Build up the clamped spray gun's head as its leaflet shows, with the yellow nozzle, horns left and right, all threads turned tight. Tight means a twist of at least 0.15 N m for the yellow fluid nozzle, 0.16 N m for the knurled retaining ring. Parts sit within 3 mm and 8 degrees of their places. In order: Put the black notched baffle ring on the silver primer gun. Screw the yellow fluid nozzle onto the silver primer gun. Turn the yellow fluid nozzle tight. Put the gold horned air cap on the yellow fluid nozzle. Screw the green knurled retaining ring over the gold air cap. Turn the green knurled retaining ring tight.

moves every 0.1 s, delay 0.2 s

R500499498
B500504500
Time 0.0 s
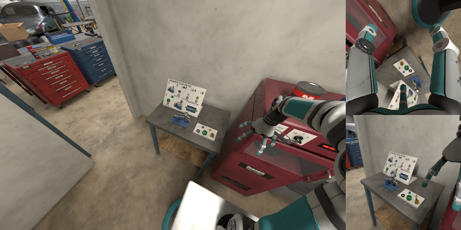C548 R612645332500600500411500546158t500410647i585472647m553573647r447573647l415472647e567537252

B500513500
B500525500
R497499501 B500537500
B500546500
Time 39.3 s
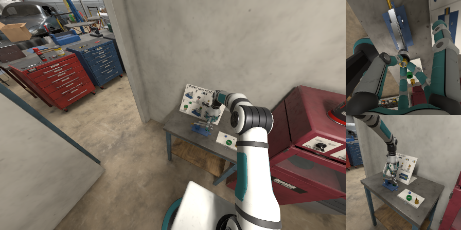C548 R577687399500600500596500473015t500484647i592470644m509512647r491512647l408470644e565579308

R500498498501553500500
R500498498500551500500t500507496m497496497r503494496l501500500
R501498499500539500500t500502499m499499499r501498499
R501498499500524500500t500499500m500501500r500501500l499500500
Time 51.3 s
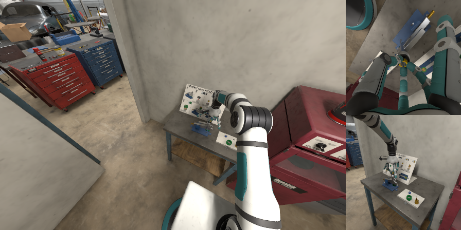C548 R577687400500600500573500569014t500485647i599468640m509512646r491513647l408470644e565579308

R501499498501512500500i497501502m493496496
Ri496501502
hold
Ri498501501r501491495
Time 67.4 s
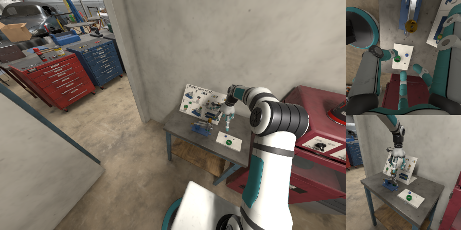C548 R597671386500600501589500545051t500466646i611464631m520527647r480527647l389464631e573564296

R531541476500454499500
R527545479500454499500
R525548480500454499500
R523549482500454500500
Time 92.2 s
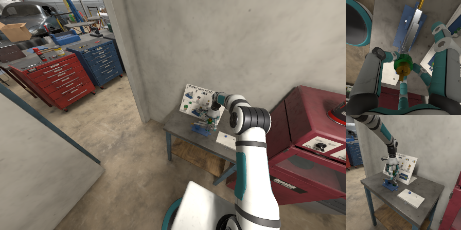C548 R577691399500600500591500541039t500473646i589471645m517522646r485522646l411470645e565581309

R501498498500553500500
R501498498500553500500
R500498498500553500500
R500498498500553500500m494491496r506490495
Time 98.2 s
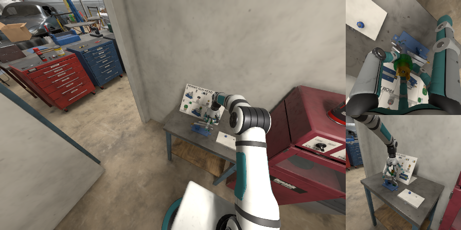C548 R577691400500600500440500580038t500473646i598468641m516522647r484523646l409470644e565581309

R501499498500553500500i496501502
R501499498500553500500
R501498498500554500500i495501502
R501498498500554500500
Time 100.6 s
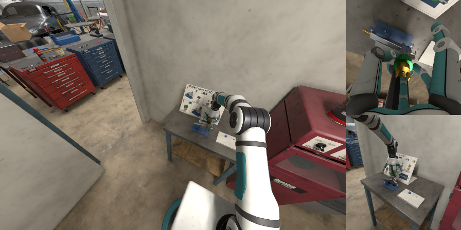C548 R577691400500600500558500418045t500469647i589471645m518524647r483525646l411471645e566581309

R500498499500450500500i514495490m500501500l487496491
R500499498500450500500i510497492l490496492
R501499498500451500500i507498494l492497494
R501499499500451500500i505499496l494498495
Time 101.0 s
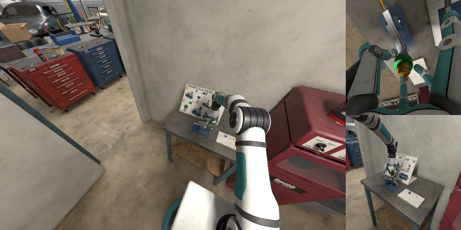C548 R577691399500600500599500488053t500466647i607465634m520528647r480528646l394466635e565581309

R501498499500451501500l496499497
R500499498500450501500l497499498
R500499498501450500500
R500499499501451500500
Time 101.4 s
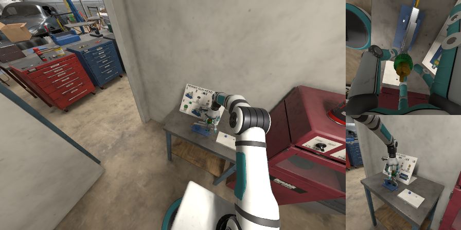C548 R577691400500600500586500550053t500466647i612464629m520528647r480528646l389464630e565581309

R500498499500453500500t500503500m499499500r500499500
R501498499500463500500t500506500m497496500r502496500
R501499498500476500500
R501499498500489500500t500506500m497496500r503496500
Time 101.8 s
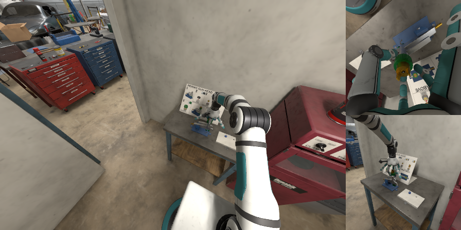C548 R577691400500600500532500595051t500467647i612464629m520527647r480528646l388464630e565581309

R500499498500497500500t500506500m497496500r503496500
Rt500501500m497496500r503496500
Rt500500499m500499500r503496500
R501499499500501500500t500506497m498496498r502497498
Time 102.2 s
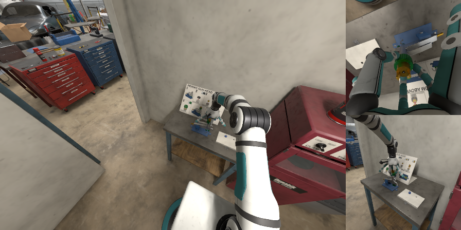C548 R577691399500600500518500598041t500473648i612464629m517524647r483524647l389464631e566581309

R501499498500508500500t500514494i496501504m494492495r505493496l501501501
R500499498500517500500t500520491i494502505m491487493r508489494l505502504
R500499499500528500500t500516493m492490495r506491496l507502506
R500498499500538500500i494502505r506491495l507502505
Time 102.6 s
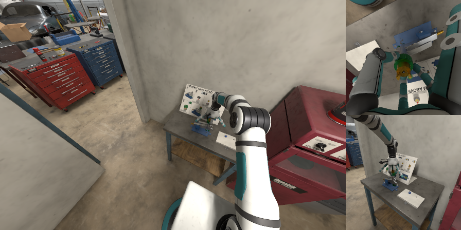C548 R577691399500600500526500597039t500473647i611464631m517523647r484523646l390464632e566581309

R500498499500543500500t500516493i494502505m492489494r506490495l504501503
R501498499500544500500t500518492i494502505m491487493r507488494l503501502
R501498499501544500500t500519490i494502504m490485492r509487493
R501498499501543500500t500520489i495501504r509487492
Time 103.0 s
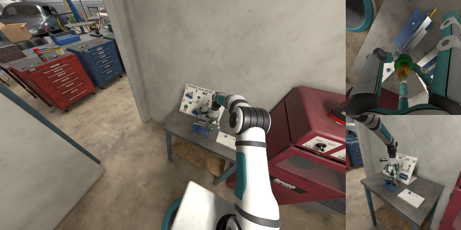C548 R577691399500600499573500568038t500474647i604467637m516523646r484522646l400467640e565581309

R501498499500543500500i496501503
R501498499500543500500i495501503l498499498
R501498499500540500500i499500501
R501498499500534500500
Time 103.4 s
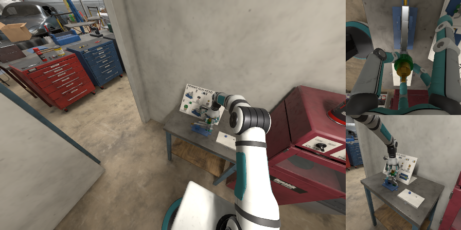C548 R577691399500600500600500501038t500474647i598468641m516523646r484522646l403468642e566581309

R501498499500527500500i501500499
R501498498500522500500i501500499
R501498498500520499500
R501498499500519499500t500520490i498501501r508486493
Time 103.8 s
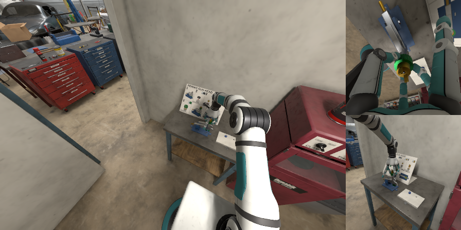C548 R577691400499600500593500463038t500474647i597468642m517523646r485523646l405469643e566581309

R502498499500519500500
R502498499501518500500i496501502m487486491r506485493
R502498499501514500500
R502498499500510500500i497501501
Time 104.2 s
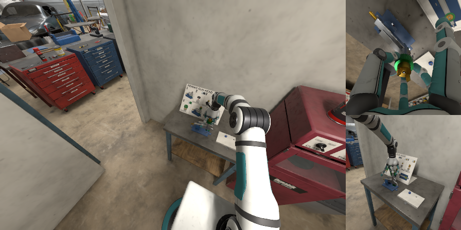C548 R577691400500600500579500438038t500474647i596469642m518522646r486523646l405469643e566581309

R502498499500507500500i497501501
R502498498500507500500i497501501
R502498498500507500500i497501501m486487492
R502498498500507500500
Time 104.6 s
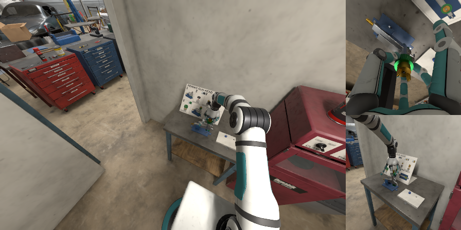C548 R577691400500600500570500428038t500474647i592470644m518522646r486523646l405469643e566581309

R502498498500507499500
R501498498500507499500m486489492r504483493
R501498498500507500500
R501498498500507500500
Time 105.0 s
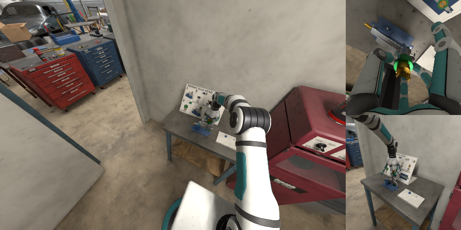C548 R577691400500600500562500422038t500474647i589471645m518520646r486524646l405469643e566581309

R501498498500507500500
R500498497500506500500t501520489m485491492r503481492
R500498497500505500500
Rt501520490m483492492r501480492
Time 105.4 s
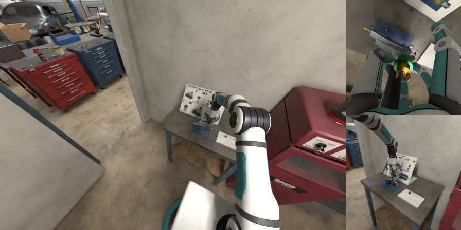C548 R577691400500600500555500417038t500474647i589471645m518519646r487524646l405469643e566581309

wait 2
Rt501510496m492495497r502491497l497499498
Rt500500499m500499500r501500500l499500500
Rt500499500m500501500r499500500
Rm500501500r499500500
Rt500500499r498501500
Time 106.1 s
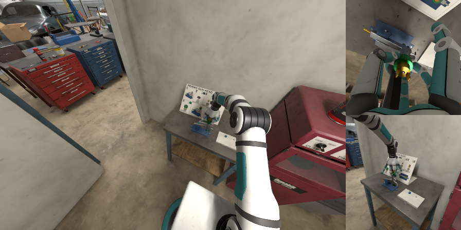C548 R577691399500600500553500415039t500473647i589471645m520519646r488525646l406469644e565581309

Rt500500499i502499499m500502499r498501500
Rt500495499i506498497m501505499r496504500l496499497
Rt500491499i514495492m502510499r494505500l490497493
Ri516495490m502508500r494503500l487496491
Rt500497500i515495490m501505501l487496490
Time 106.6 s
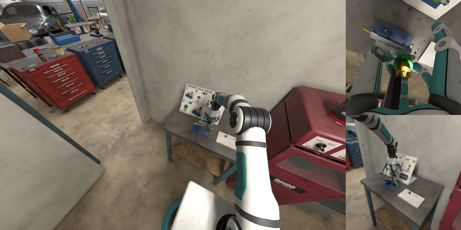C548 R577691399500600500552500415044t500470647i591470644m520522646r485527646l404469643e565581309

Ri511497492m500501501l491497493
Ri507498494l496499496
Ri504499496m499500500l496499496
hold
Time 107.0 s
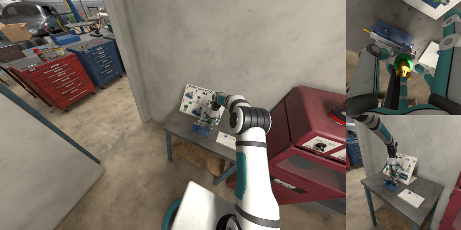C548 R577691399500600500552500415057t500463646i608465633m522529646r479530646l391465633e565581309

Rl496499496
R501495499
R501488499
R501476498i501500500
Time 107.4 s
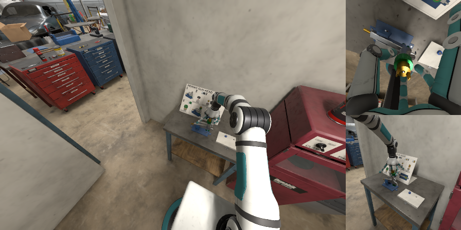C548 R577691399500600500552500415056t500464646i612464629m521529646r479530646l391465633e565581309

R500464498
R498455494
R494450487
R491453480
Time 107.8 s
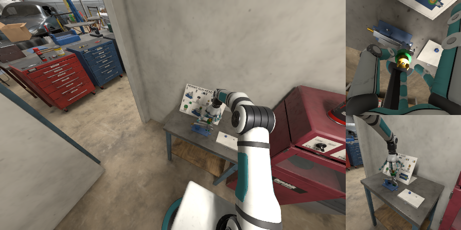C548 R577682399500600500552500415056t500464646i614463628m521529646r479530646l391465633e565577307

R488462474
R488474474
R490483479
R494491486
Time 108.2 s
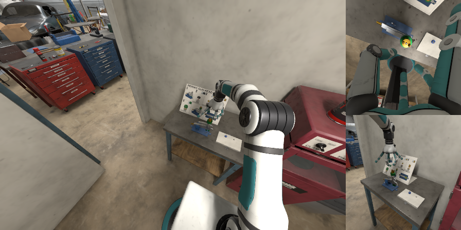C548 R573663392500600501552501415056t500464646i613464629m521529646r479530646l391465633e563563297

hold
R500499498
hold
hold
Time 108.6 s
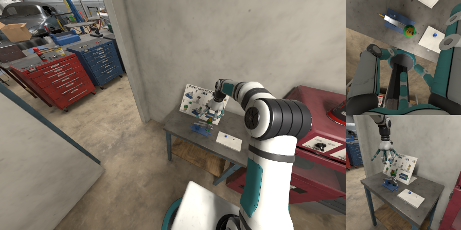C548 R570659386500600500552500415056t500464646i613464629m521529646r479530646l391465633e561557292

hold
hold
hold
hold
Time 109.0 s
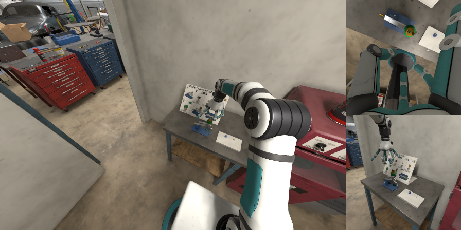C548 R570659386500600500552500415056t500464646i613464629m521529646r479530646l391465633e561558292

hold
hold
hold
hold
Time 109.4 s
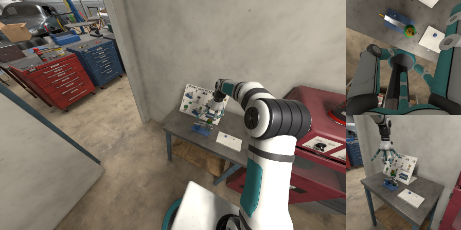C548 R570659386500600500552500415056t500464646i613464629m521529646r479530646l391465633e561558292

done
